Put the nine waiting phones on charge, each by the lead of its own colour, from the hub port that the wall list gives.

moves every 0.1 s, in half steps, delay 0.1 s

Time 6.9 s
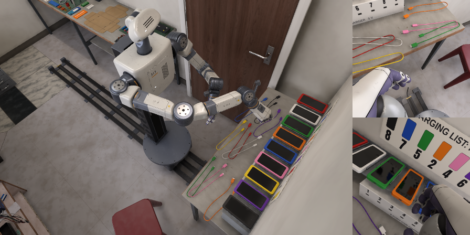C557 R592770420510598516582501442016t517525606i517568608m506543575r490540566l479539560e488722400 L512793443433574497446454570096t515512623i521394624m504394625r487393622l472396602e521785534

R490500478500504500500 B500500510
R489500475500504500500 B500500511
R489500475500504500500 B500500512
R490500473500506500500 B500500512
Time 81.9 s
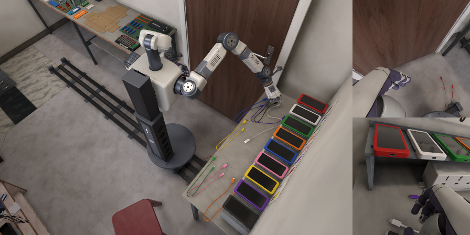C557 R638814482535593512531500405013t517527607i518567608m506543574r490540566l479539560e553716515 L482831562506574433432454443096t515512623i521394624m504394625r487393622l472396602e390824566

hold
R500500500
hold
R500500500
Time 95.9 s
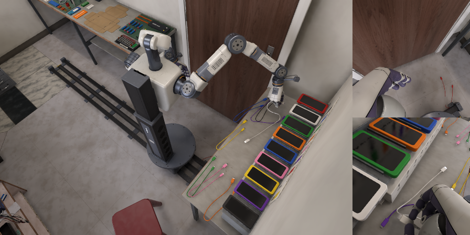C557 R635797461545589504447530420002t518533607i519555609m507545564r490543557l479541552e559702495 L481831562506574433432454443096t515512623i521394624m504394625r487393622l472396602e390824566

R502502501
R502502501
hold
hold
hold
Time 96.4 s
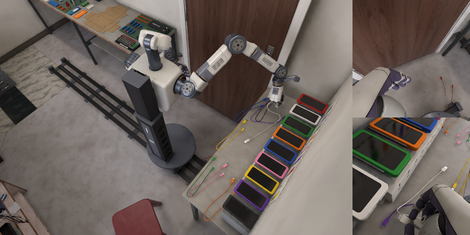C557 R635797461545589504447530420002t518533607i519555609m507545564r490543557l479541552e559703495 L482831562506574433432454443096t515512623i521394624m504394625r487393622l472396602e390824566

R517498482501498498500
R535498467503498499500
R537498464503498499500
R528500472
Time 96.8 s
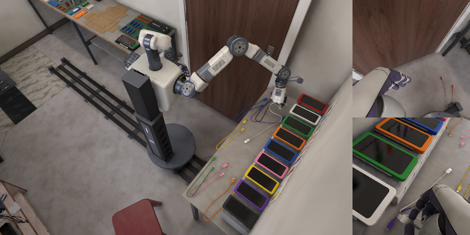C557 R640797457546589505448531420002t518533607i519555609m507545564r490543557l479541552e561704492 L482831562506574433432454443096t515512623i521394624m504394625r487393622l472396602e390824566

R514498487
R504498498501500498500
hold
hold
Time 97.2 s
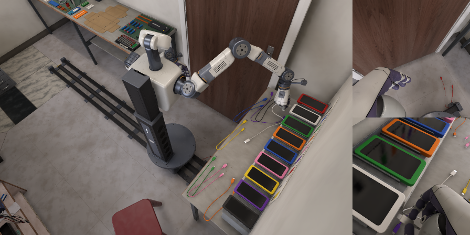C557 R642797454546589506449532420002t518533607i519555609m507545564r490543557l479541552e563705488 L482831562506574433432454443096t515512623i521394624m504394625r487393622l472396602e390824566

hold
hold
hold
R498498499
R498498499
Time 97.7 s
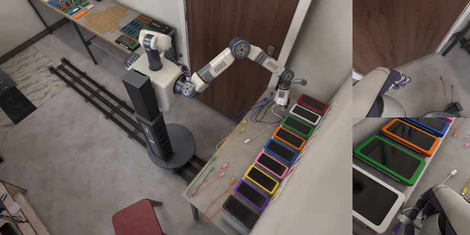C557 R642797454546588506449532420002t518533607i519555609m507545564r490543557l479541552e563705488 L482831562506574433432454443096t515512623i521394624m504394625r487393622l472396602e390824566

hold
hold
R502500501507500508500e509498473
R503500499513502517500
R505502496516504521500
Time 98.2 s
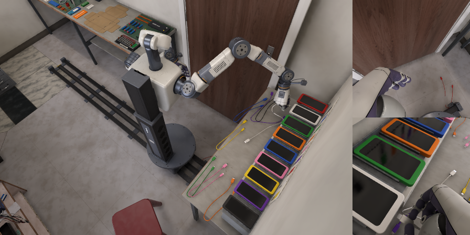C557 R642796454544589507448532421002t518533607i519555609m507545564r490543557l479541552e564704487 L482831562506574433432454443096t515512623i521394624m504394625r487393622l472396602e390824566

R504502498515502518500
R502500501510502510500
R500500500504500505500
hold
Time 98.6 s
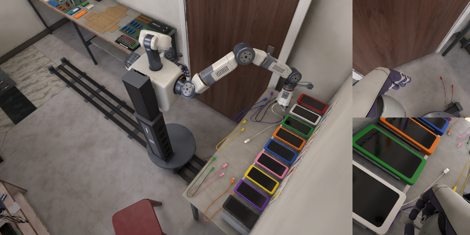C557 R642797454533593516442533425002t518533607i519555609m507545564r490543557l479541552e568706478 L482831562506574433432454443096t515512623i521394624m504394625r487393622l472396602e390824566

hold
R500500500
hold
hold
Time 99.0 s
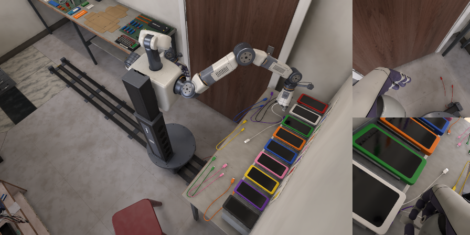C557 R642797454533593516443533425002t518533607i519555609m507545564r490543557l479541552e568707478 L482831562506574433432454443096t515512623i521394624m504394625r487393622l472396602e390824566

R500502500
R501502498501502498500e501504510
R503502495e501508514
R505500496
R505500496
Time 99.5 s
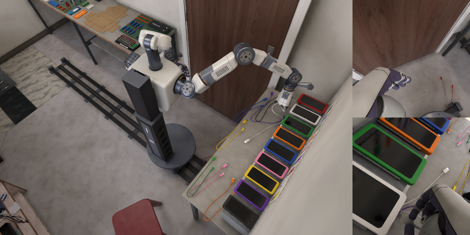C557 R643797454534593516442534426002t518533607i519555609m507545564r490543557l479541552e568707479 L482831562506574433432454443096t515512623i521394624m504394625r487393622l472396602e390824566

R506500494
R505500496
Rt501503497i501495498
Rt501504496i501494497
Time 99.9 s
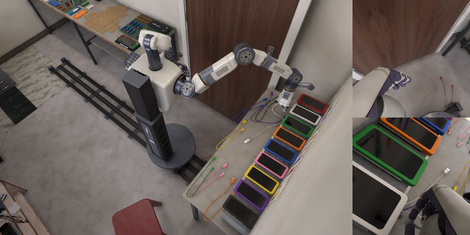C557 R643797453534593516442534426002t517533607i519555609m507545564r490543557l479541552e568708479 L481831562506574433432454443096t515512623i521394624m504394625r487393622l472396602e390824566

Rt501505496m500500499r500500499l500501499
Rt502512492i503487493m499500500r500499500l500501500
R504500498499502502500t504521485i505479485m500500501l500500501
R506498497501506503500t505529476i507473476m500500501l500499500
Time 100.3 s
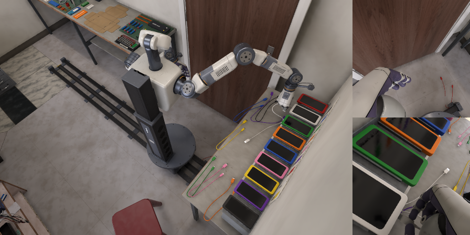C557 R643797453534593516442534426002t517533607i519555609m507545564r490542557l478542552e568708479 L482831562506574433432454443096t515512623i521394624m504394625r487393622l472396602e390824566

R509498496502508501500m500500499r500501499l500500499
R510498494502506501500t505531474i507471476
Ri507471475
hold
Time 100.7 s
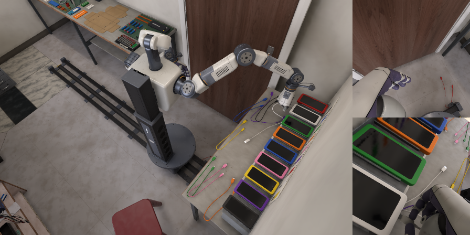C557 R643796454533593516439534429000t517534608i519555609m507545564r490543557l478542551e569709479 L481831562506574433432454443096t515512623i521394624m504394625r487393622l472396602e390824566

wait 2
R509502492
R510502490
R513500489
hold
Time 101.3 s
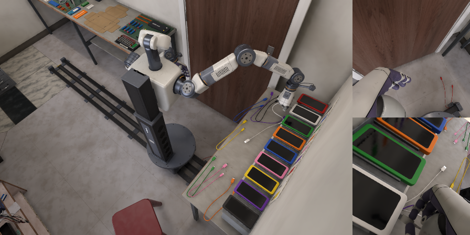C557 R644796453533593516438534429000t517535608i518556609m506545563r490543556l478542551e570710478 L481831562506574433432454443096t515512623i521394624m504394625r487393622l472396602e390824566

hold
R513502489i508470473m500501499r500501499
hold
hold
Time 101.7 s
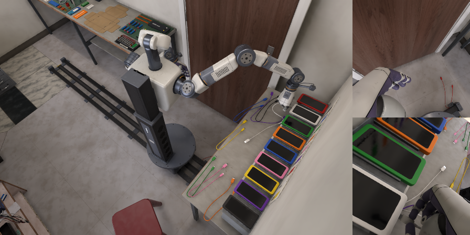C557 R644796453532593516438534429000t517535608i518556609m506545563r490543556l478542551e570710478 L481831563506574433432454443096t515512623i521394624m504394625r487393622l472396602e390824566

R514502487
hold
hold
hold
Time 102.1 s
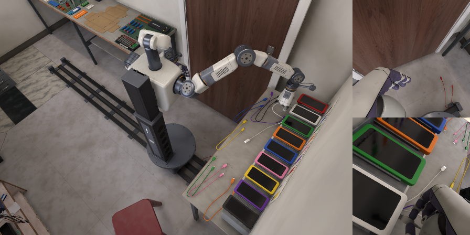C557 R644796453533593516438534429000t517535608i518556609m506545563r490543556l478542551e570710478 L481831563506574433432454443096t515512623i521394624m504394625r487393622l472396602e390824566

hold
hold
R515502486
hold
